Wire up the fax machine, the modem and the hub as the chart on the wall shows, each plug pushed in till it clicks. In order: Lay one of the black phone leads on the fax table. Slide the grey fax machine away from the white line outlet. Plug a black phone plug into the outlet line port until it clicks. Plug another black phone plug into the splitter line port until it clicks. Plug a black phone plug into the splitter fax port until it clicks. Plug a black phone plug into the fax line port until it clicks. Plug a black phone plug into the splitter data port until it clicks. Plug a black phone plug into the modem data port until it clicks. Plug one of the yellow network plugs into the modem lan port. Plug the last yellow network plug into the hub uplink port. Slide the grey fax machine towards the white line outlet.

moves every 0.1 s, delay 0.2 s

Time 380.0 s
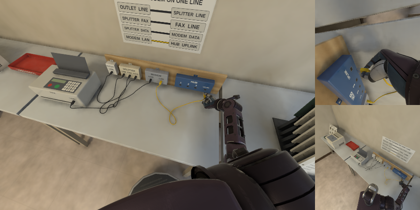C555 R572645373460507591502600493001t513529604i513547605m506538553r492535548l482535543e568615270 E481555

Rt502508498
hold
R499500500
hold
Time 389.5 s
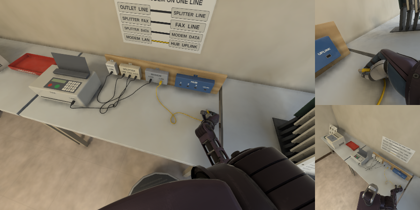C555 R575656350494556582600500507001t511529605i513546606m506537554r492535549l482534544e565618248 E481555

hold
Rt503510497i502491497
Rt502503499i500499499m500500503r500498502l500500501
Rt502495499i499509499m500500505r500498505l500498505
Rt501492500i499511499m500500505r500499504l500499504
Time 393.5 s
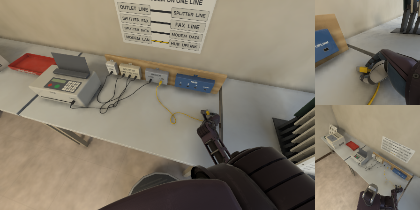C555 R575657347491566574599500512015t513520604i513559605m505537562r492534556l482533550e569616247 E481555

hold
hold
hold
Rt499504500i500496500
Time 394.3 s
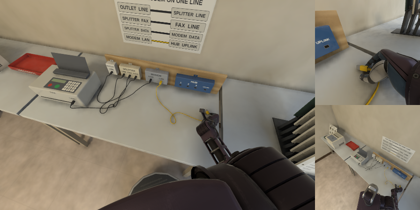C555 R574657347491570571599500513011t513523604i513557605m505537562r492534556l482533550e570616249 E481555

Rt499504500i500495500
Rt499504500i500495500
Rt499505500i500495500
Rt499505500i501494500
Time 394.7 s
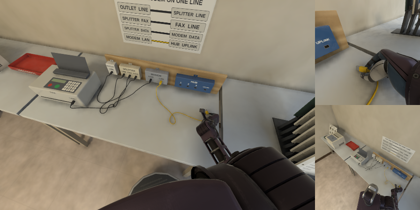C555 R574657347491570571599500513005t513527605i513552606m505537562r492534556l482533550e570616249 E481555

Rt500504499i501495499
Rt500510496i502489496m500500499r500500498l500500498
Rt501517493i503484492m500500497
Ri502486494r500500497l501500498
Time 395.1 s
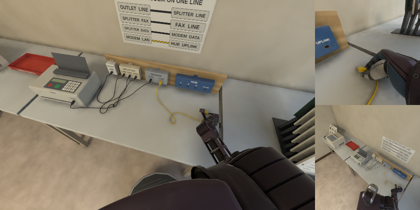C555 R574657347491570571599500513002t514529605i513549606m505537562r492534556l482533550e570616249 E481555

Rt500510496i501493497m500500497l501500498
Rt500508497i501494498m500500497r500500498
Rr500500498l500500498
Rm500500497r500500498l500500498
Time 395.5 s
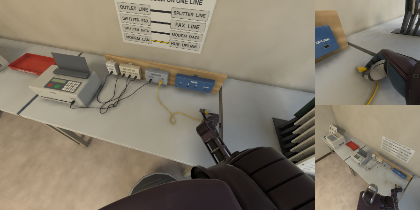C555 R574657347491570571599500513000t514530604i513547605m505537559r492534553l483533548e570616249 E481555

R499498500r500500498
R499493500500500502500
R499486501500501504500m500500498r500501498l500501498
R499478502501502508500
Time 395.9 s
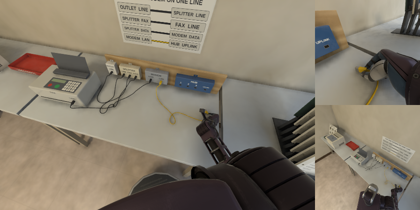C555 R574657347491570571599500513001t513529604i514548605m505537555r492534550l482533546e570616249 E481555

R499474503502503512500e510494502
R498475505502503516500
R498479506502504519500i501492497r499501499l500501499
R497485507502504520500t502508497
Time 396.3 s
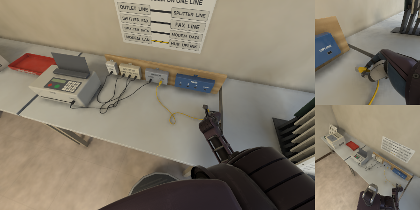C555 R574650348486568572599509510001t513530604i514548605m505537554r492535548l482534544e572615248 E481555

R497489507503505521500
R498493507503505521500
R498495507503505521500t502508498i501494498e504499504
R498496507502504520500e504498504
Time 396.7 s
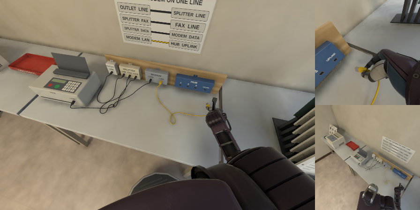C555 R573644350474561575594533506001t513529604i513547605m505537554r491536548l482535543e574614250 E481555

R498497506502504520500e503499504
R498498506502504521500e500499503
R498499507503504521500t501509497i501493497e500500503
R498499507503504521500t501508498i501494498e499500504
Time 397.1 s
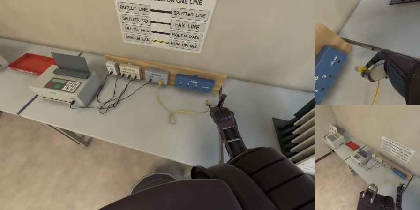C555 R572642353463550579582558502001t513529604i513548605m505537554r491536548l482535543e575614251 E481555

R498500507503505520500e499501504
R498501508502505520500t502508498
R498501509502505520500
R498502510502504521500
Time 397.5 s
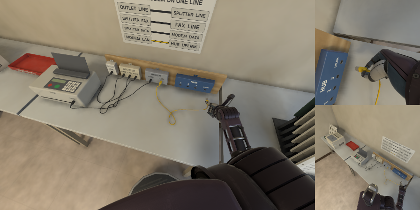C555 R571641356456535583563578500001t513530604i513548605m505537554r491536548l482535543e574614252 E481555

R498503511503504521500
R498504513503504521500
R499505515503505520500
R500506517502504518500
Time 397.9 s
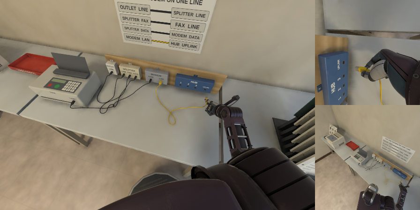C555 R570641360454520586540592500000t513530604i513548605m505537554r491536548l482535543e573614255 E481555

R500506518502503515500
R501506518501502511500
R502506516501502508500
R502505512500502506500
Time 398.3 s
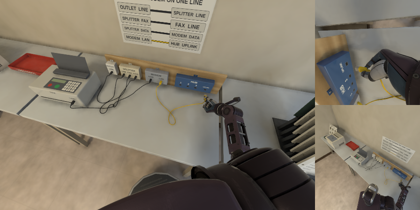C555 R571643365455508589519598501000t513530604i513548605m505537554r491536548l482535543e571615261 E481555

R501503508500501504500
R500501505
R500501502
hold
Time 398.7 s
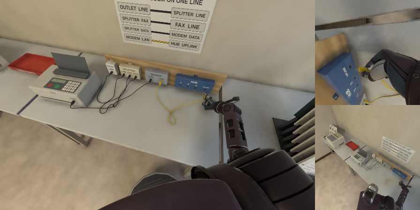C555 R572645371457501590508600502000t513530604i513548605m505537554r491536548l482535543e570614266 E481555

hold
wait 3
R499499501500501499500
R499499502500502498500
R499498502500502497500
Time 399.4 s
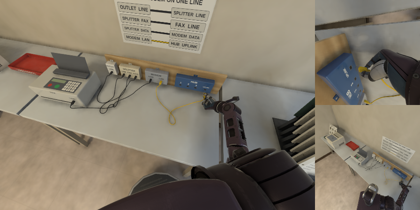C555 R572645372456501590507600502000t513530604i513548605m505537554r491536548l482535543e570614267 E481555

R499499502500502496500
R499499502500502496500
R498499502501502497500
hold
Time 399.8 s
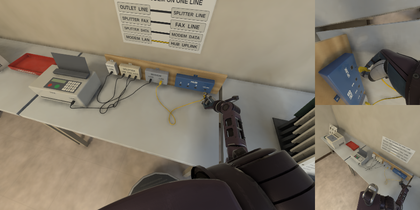C555 R572645373459503591511599502000t513530604i513548605m505537554r491536548l482535543e569615267 E481555

R499499500500501499500
hold
hold
hold
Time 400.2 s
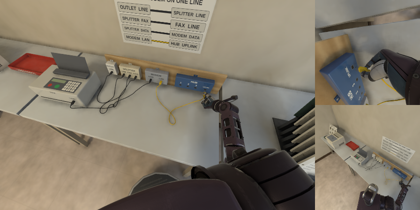C555 R572645373460503592513599502000t513530604i513548605m505537554r491536548l482535543e568615267 E481555

R500500501500500499500
R500500503499500498500
R500500505498501497500
R500500506498501497500
R500500505
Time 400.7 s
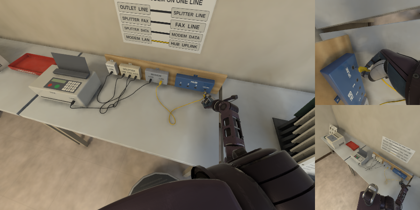C555 R572645374461504592514599502000t513530604i513548605m505537554r491536548l482535543e568615268 E481555

R500500505
R500500504
R500499504
R500499503
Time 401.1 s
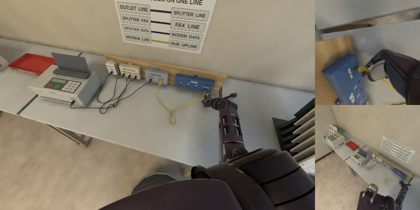C555 R572645376462507592517598500000t513530604i513549605m505537554r491536548l482535543e568615270 E481555

R500499502
Rt503507498i501493498
Rt503509497i501491497
Rt504511496i502489496
